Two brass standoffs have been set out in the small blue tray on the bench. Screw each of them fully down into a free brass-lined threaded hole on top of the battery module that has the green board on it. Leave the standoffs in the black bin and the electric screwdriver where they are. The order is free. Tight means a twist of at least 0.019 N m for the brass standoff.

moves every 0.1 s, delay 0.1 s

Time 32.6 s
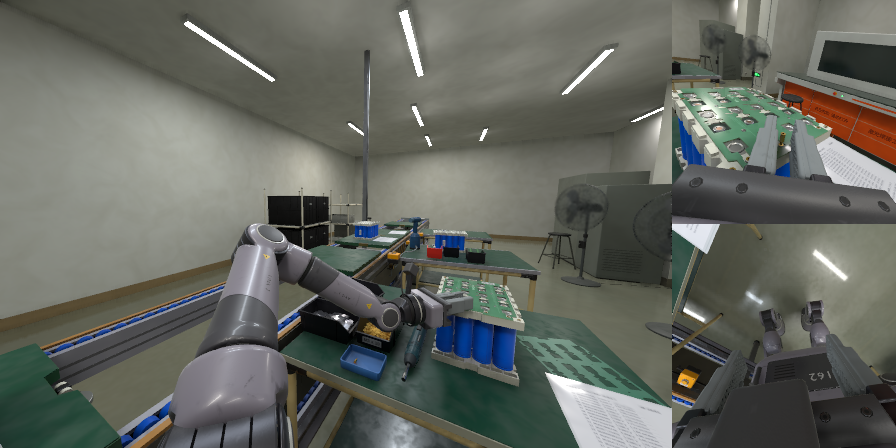C506 R567516254500600500529500404094e540485192 L579559380597498526526500403020e465523354

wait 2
L500499500
L500497500
L500495499500500501500
L500494499499500503500
L501493500498500506500e503482492
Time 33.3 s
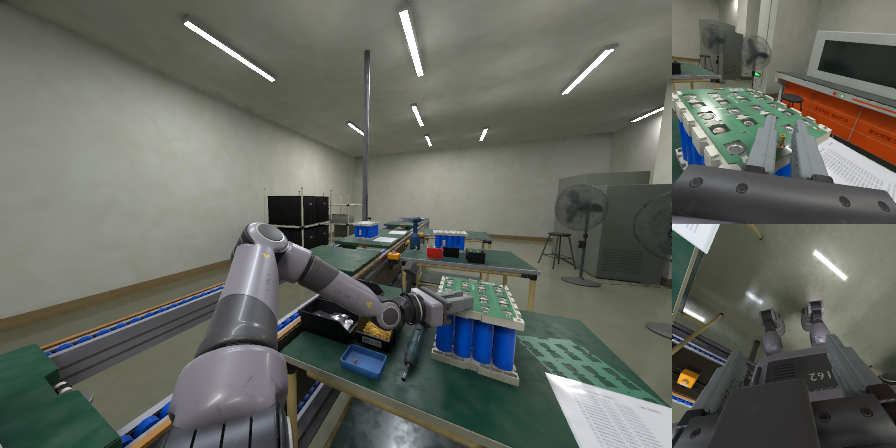C506 R567516254500600500529500404094e540485192 L579558380597498526526500403020e465522354

L502494501497500510500
L502495501497500513500
L502498501496500517500
L502500500495500519500
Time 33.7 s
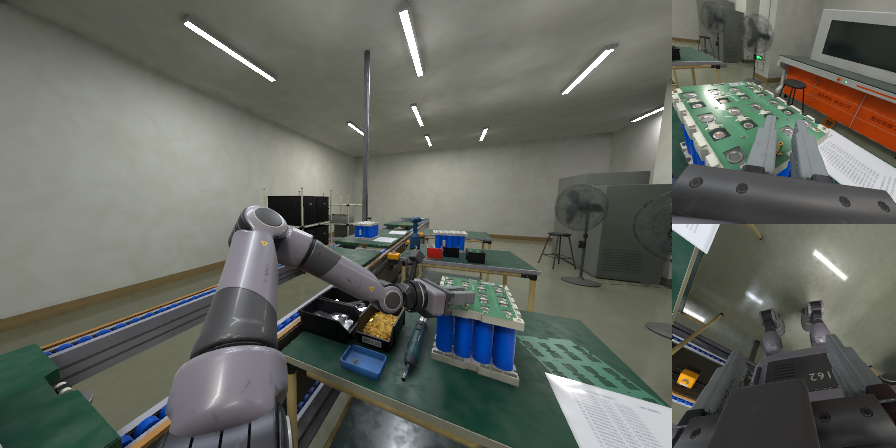C506 R567516254500600500529500404094e540485192 L580555380596513526526499403020e466514350

L502501500494500520500
L502501500494500521500
L501502501495500521500
L500501500495500521500
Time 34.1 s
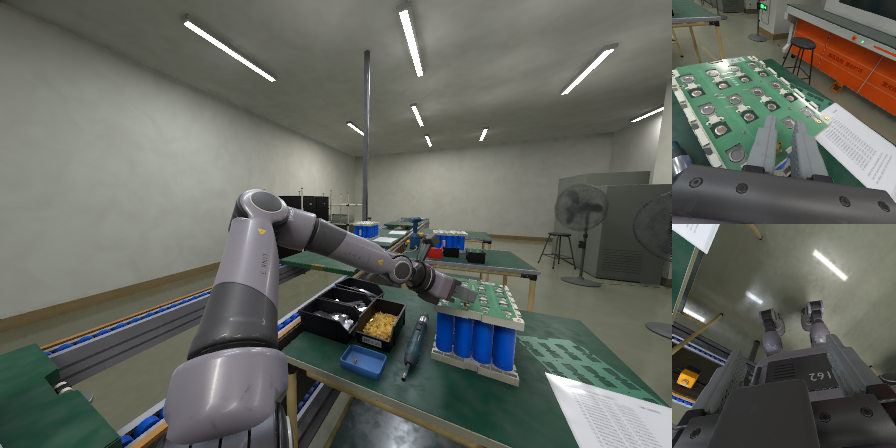C506 R567516254500600500529500404094e540485192 L581556380588542523526499403020e469508346

L500502500494500521500
L500502500494500521500
L499502500495500521500
L498502500495500521500
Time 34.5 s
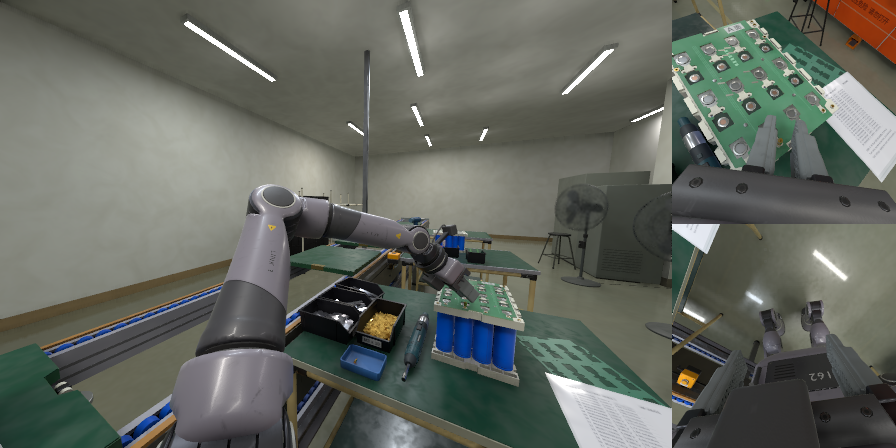C506 R567516254500600500529500404094e540485192 L581556380570569519526499403020e476506346

L498502499494500521500
L499503499494500520500e535501497
L499502499495500520500e536508500
L498502500495500521500e538512500
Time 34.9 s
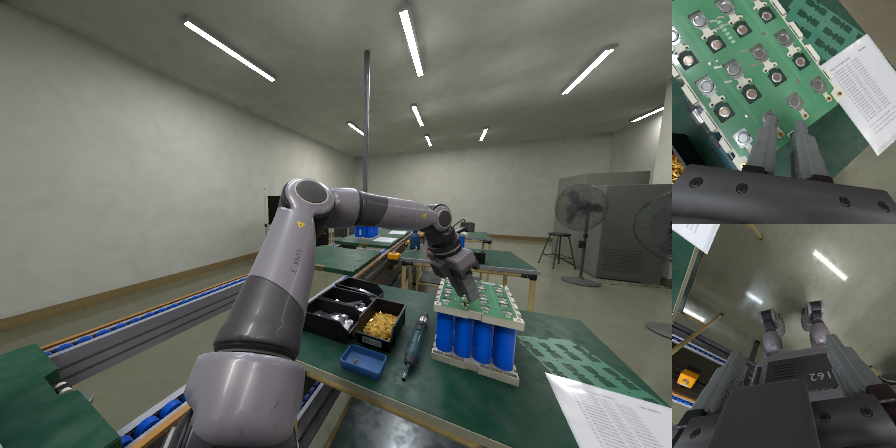C506 R567516254500600500529500404094e540485192 L580556380546588512526499403020e490504344

L497501500494500521500e541515498
L497501500494500520500e543518496
L497501500495500518500
L498500500497500515500
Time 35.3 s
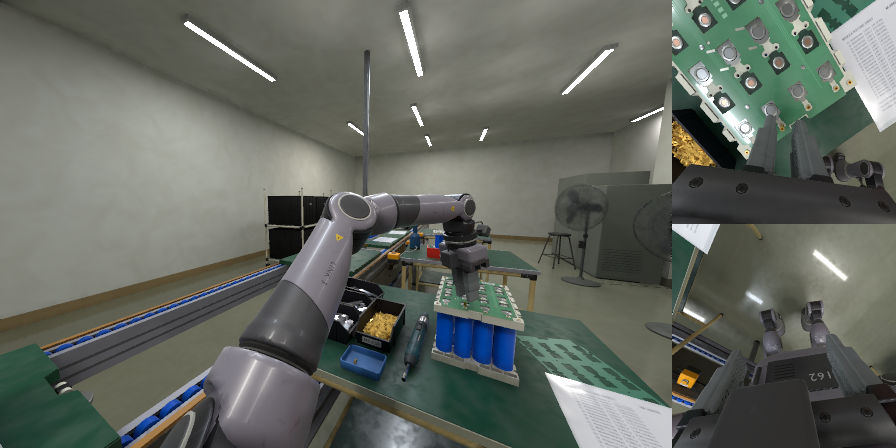C506 R567516254500600500530500404094e540485192 L579557380517598504526499403020e507511343

L499499499498500510500e530520494
L498500499498500507500
Le509512501
hold
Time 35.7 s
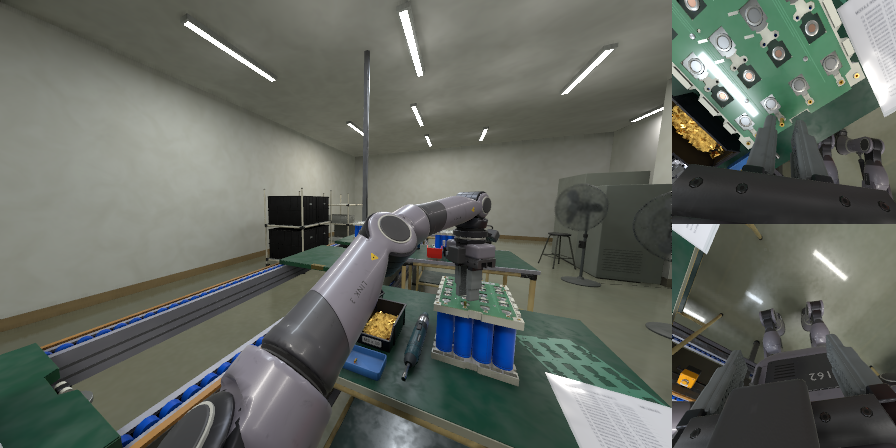C506 R567516254500600500529500404094e540485192 L579557380500600499526499403020e521518340

hold
hold
L500500501500478500492
L500500501500456500500
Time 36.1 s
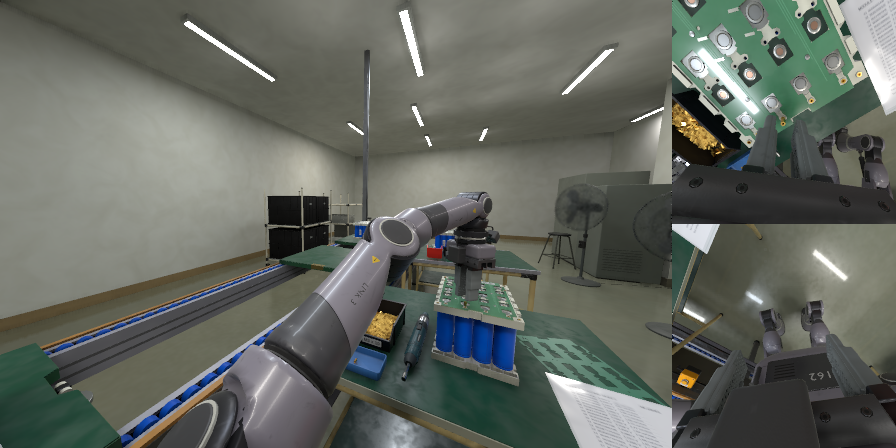C506 R567516254500600500529500404094e540485192 L579557380500600499526499403020e521519340

L500500500500448501500
L500499499500447501500e500501501
L500500500501447501500
L500501501501447500500
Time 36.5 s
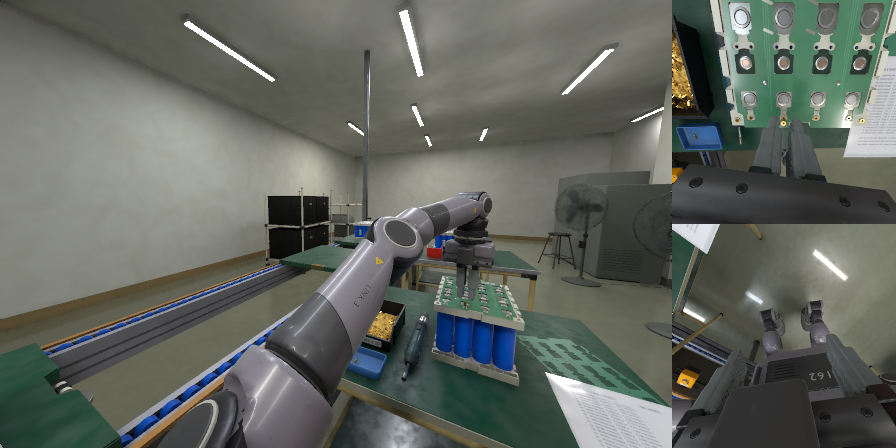C506 R567516254500600500530500404094e540485192 L578557380499600499582500443012e522520340

L501500500500447500500
L500499500500447500500e501502500
L500500500500447501500
L499500500500447501500
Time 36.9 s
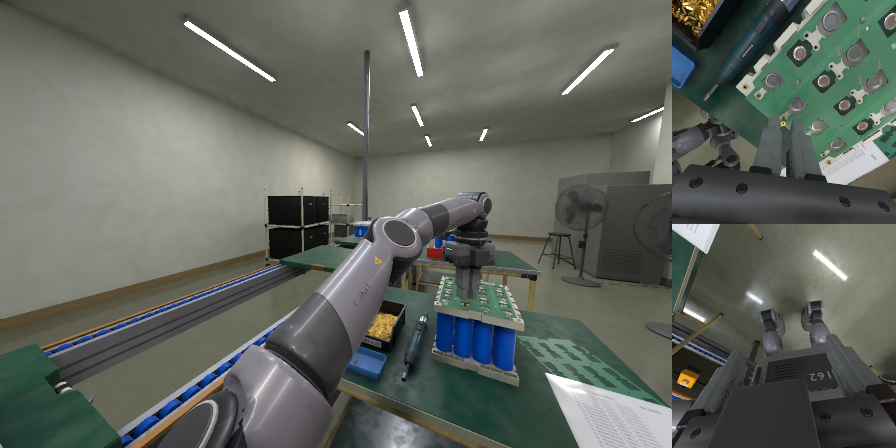C506 R567516254500600500529500404094e540485192 L579557380500600499598500518012e522519340

L500500499501448501500
L500500500501447500500e498499503
L500500500500447500500
L499501500500447500500
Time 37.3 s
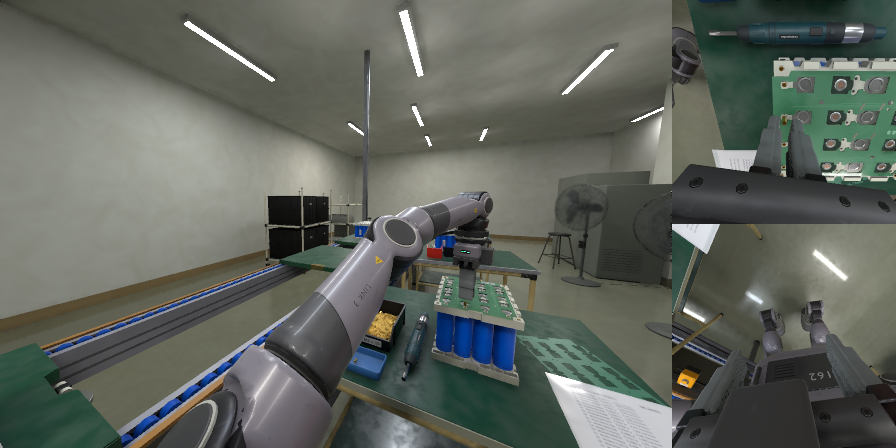C506 R567516254500600500530500404094e540485192 L579556380500600500556501583012e522519340

L500500500500447501500
L500500500500451501500e501503501
L500503500500469500500
L499506501
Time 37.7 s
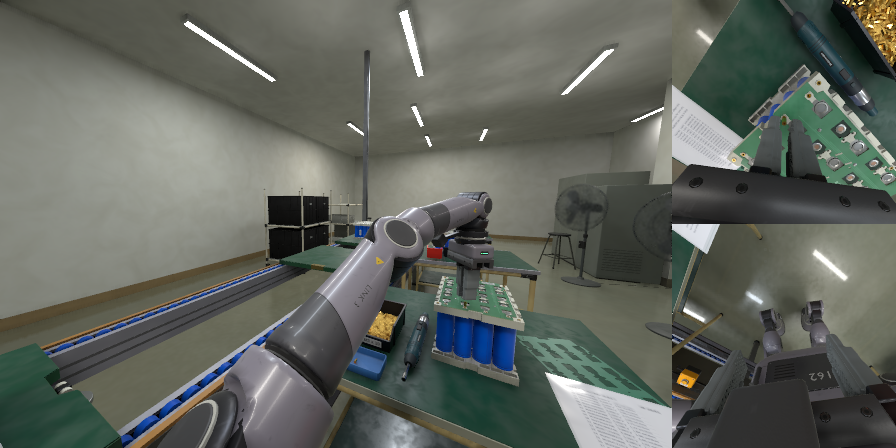C506 R567516254500600500529500404094e540484192 L579557380499600499492501600012e522519340

L499509500501498500500
L500511500
L500509500
L500506500
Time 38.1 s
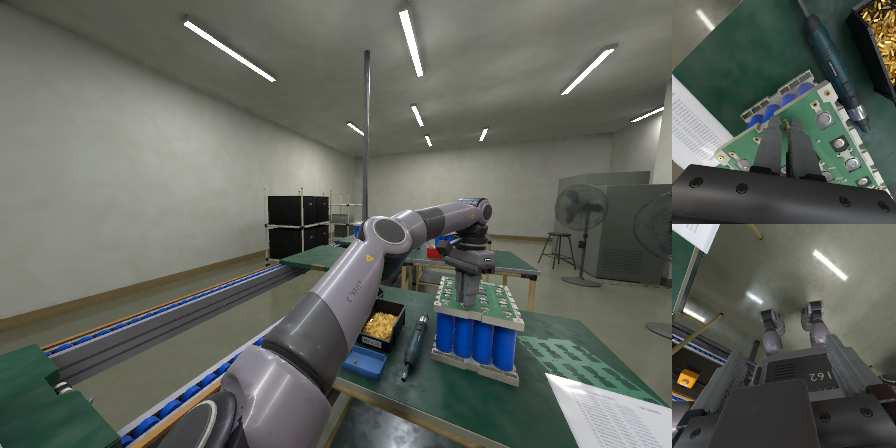C506 R567516254500600500529500404094e540485192 L578560380499600500473500596012e519519342

L500503500
hold
hold
L500500500500500500488
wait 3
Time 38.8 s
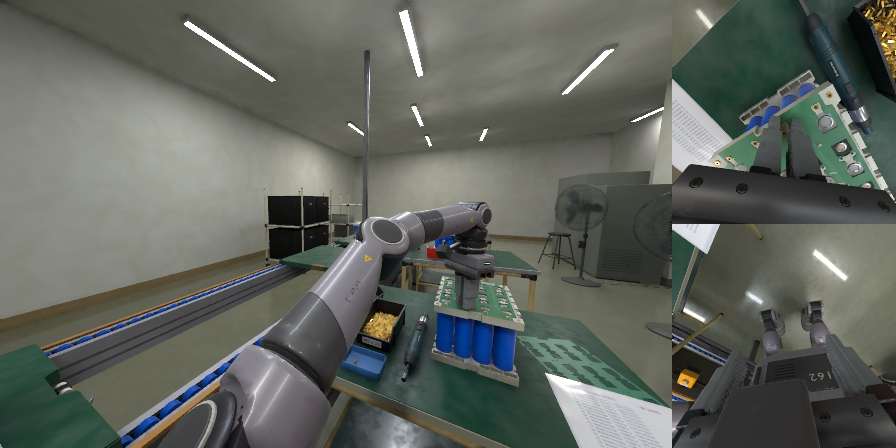C506 R567516254500600500529500404094e540485191 L578562380499600500473500596012e518520343

hold
hold
L500500500500513500500
L500500500500535500500
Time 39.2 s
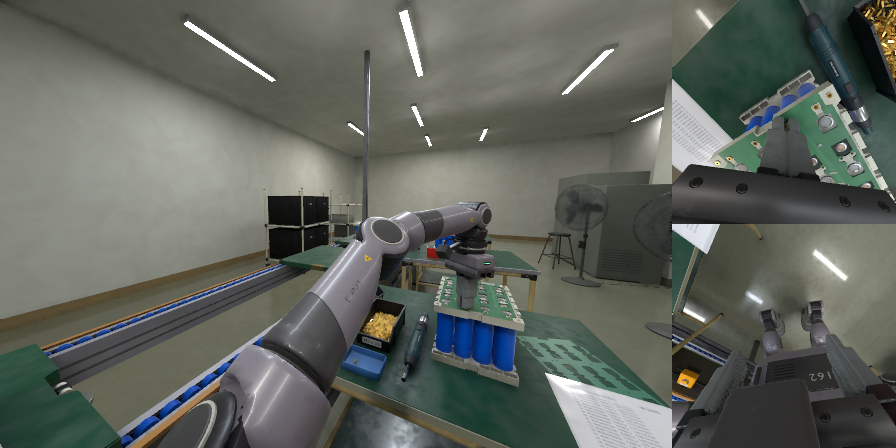C506 R567516254500600500529500404094e540485192 L578562380499600500473500596004e518520343

L500500500499550500500
L500500500499554500500
L500500500500555500500
L500500500500556500500
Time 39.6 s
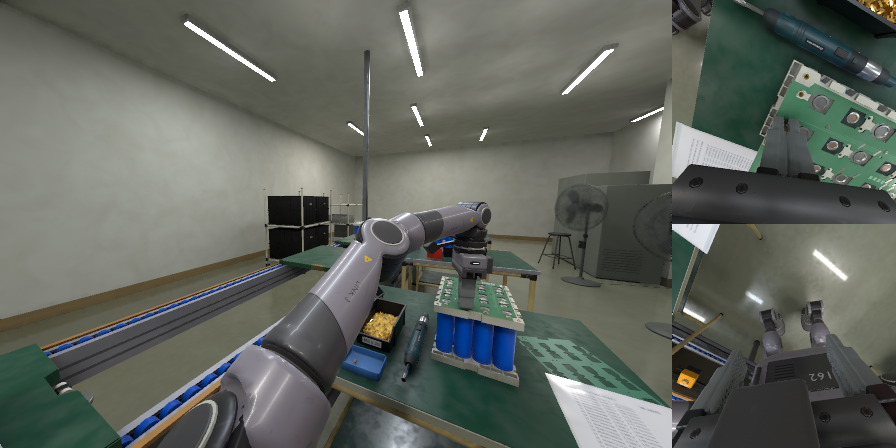C506 R567516254500600500529500404094e540485192 L578562380499600499536501593004e518520343

L500500500500556500500e499505503
L500500500500555500500
L500500500499555500500
L500500500499555500500
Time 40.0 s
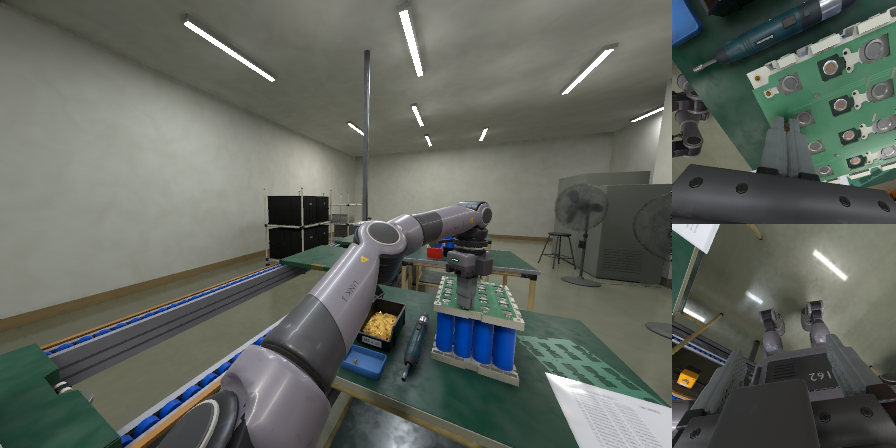C506 R567516254500600500529500404094e540485192 L578562380499600500593501536004e518521344

L499500500499555500500
L499500500499556500500
L499500500500556500500
L499500500500555500500
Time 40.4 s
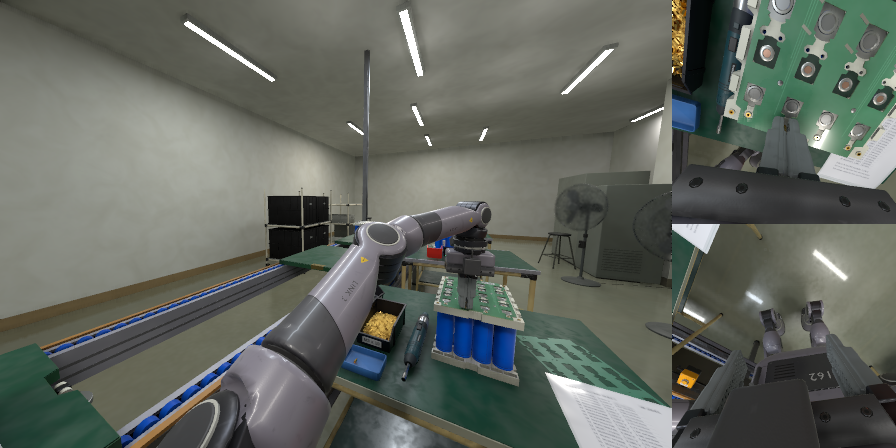C506 R567516254500600500529500404094e540485192 L578562380499600500590500456004e518522344

L499500500499555500500e499505503
L499500500499556500500
L499500500500556500500
L499500500500555500500
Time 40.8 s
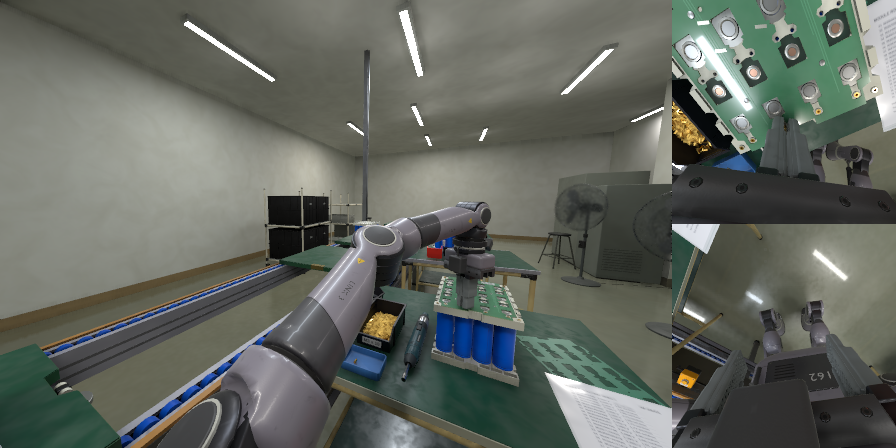C506 R567516254500600500530500404094e540485192 L578562380500600500539500408004e517523345

L499500500499555500500
L499500500499556501500
L499500500500556500500
L499500500500555500500e499504502
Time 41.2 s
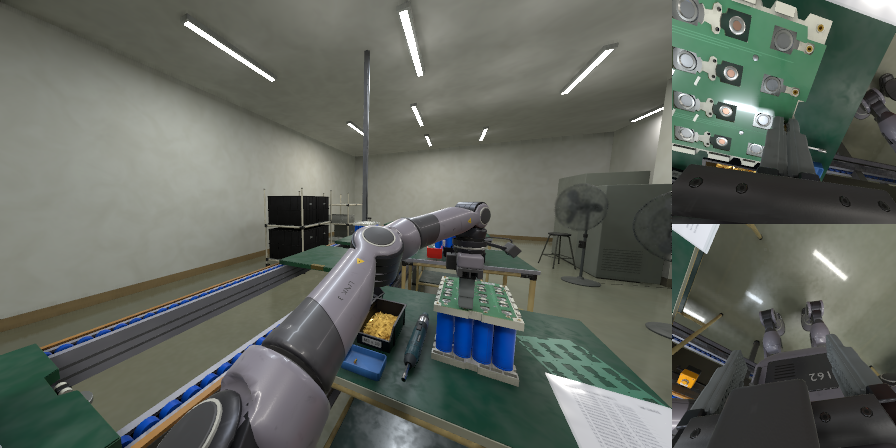C506 R567516254500600500529500404094e540485192 L578562380500600499449499414004e518523345

L499500500500555500500
L499500500500555500500
L499500500500556500500
L499500500499556501500
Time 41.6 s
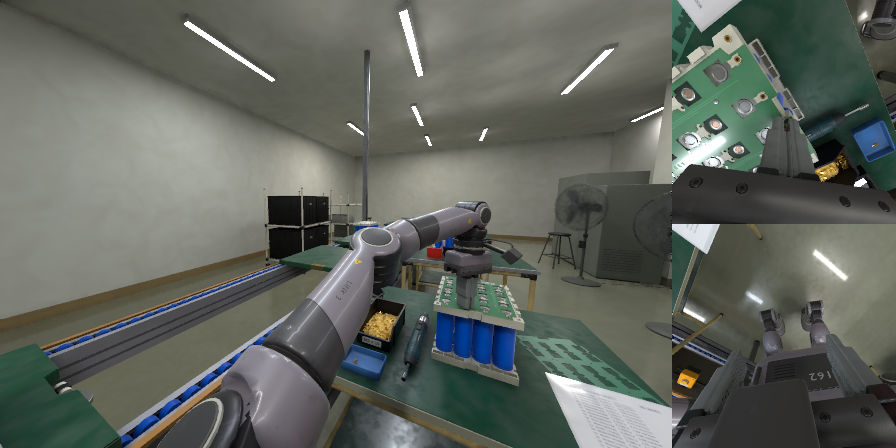C506 R567516254500600500529500404094e540485192 L578562380500600500405500469004e517524346

L499500500499555501500
L499500500500555500500
L499500500500544500500e499504502
L499500500500521500500
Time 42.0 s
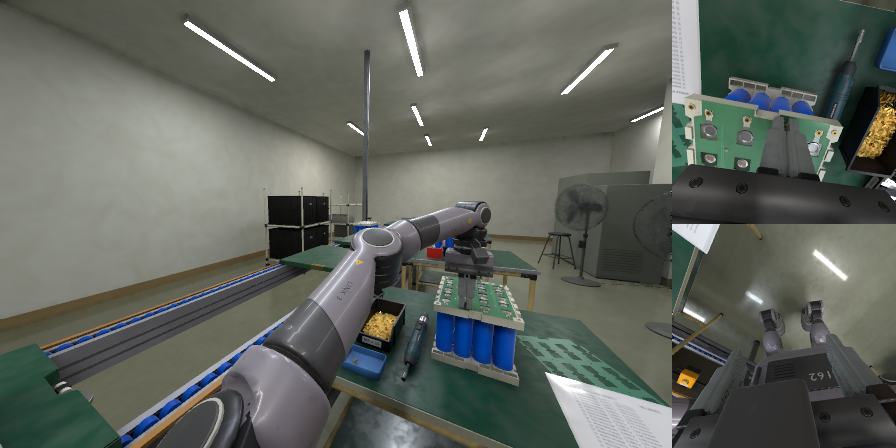C506 R567516254500600500529500404094e540485192 L578562380500600500418500557004e517524346

hold
hold
L499500500500500501510
L499500500500500501508
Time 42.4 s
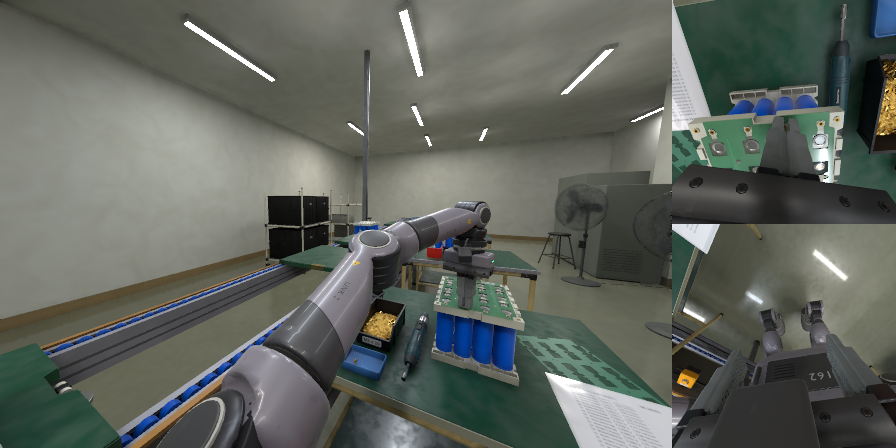C506 R567516254500600500529500404094e540485192 L578562380500600500430500572004e517525346

hold
hold
hold
hold
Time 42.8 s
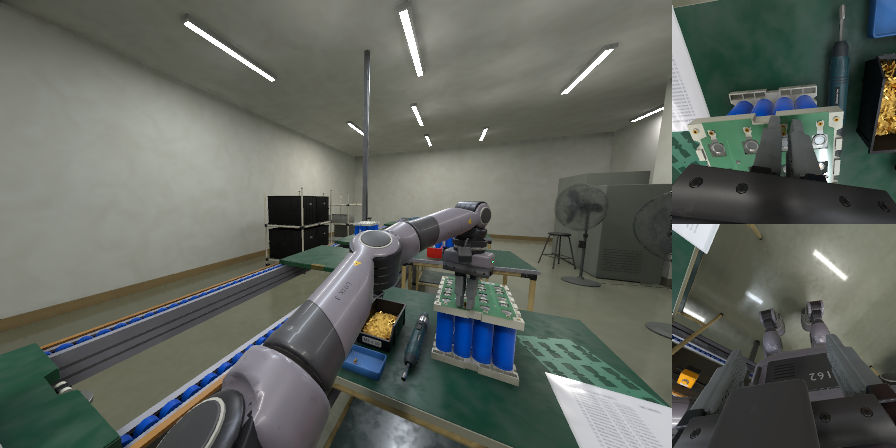C506 R567516254500600500529500404094e540485192 L578562380499600500430499572012e518525346

L501500500500496500500
L501500500500478500500
L500500500500458500500
L500500500501448500500
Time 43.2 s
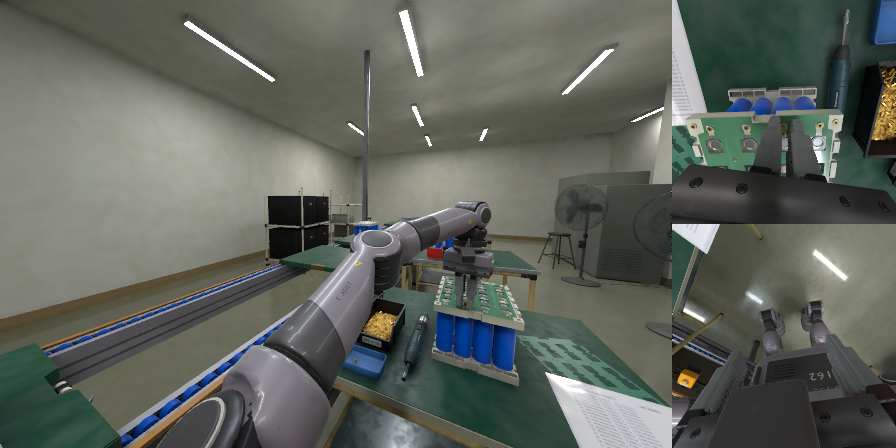C506 R567516254500600500529500404094e540485192 L578562380499600500426499567012e518525346

L500500500501446500500
L501500500500446500500
L500499500500445500500
L500500500501446500500e499500501
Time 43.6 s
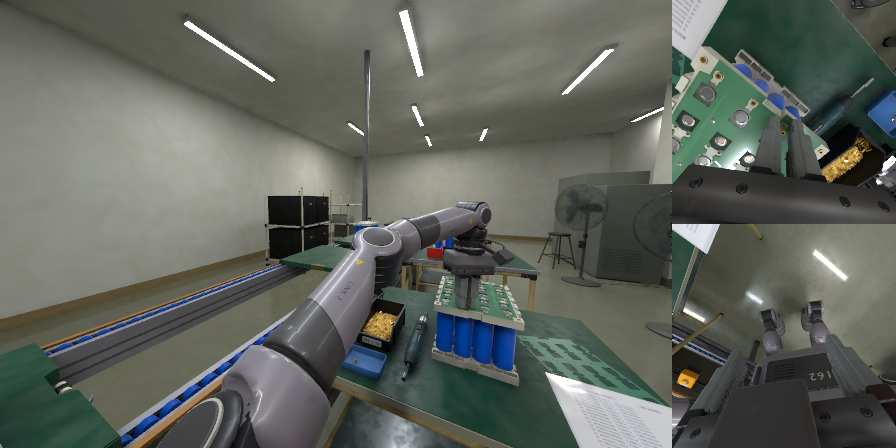C506 R567516254500600500529500404094e540485192 L578562380499600500400499498012e518524345

L500500500501446500500
L500501500500446500500
L500499500500446500500
L500499500500446500500
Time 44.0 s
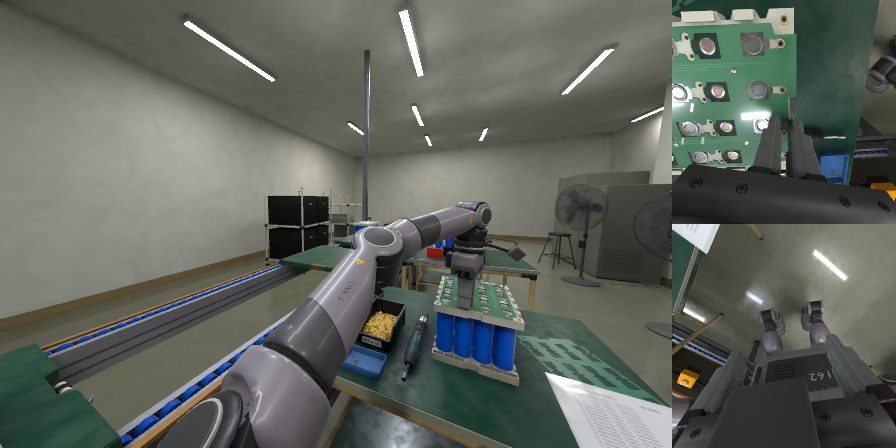C506 R567516254500600500529500404094e540485192 L578562380499600500432499426012e518523345

L500500500501445500500e499500501
L500501500501446500500
L500501500500446500500
L500500500500446500500
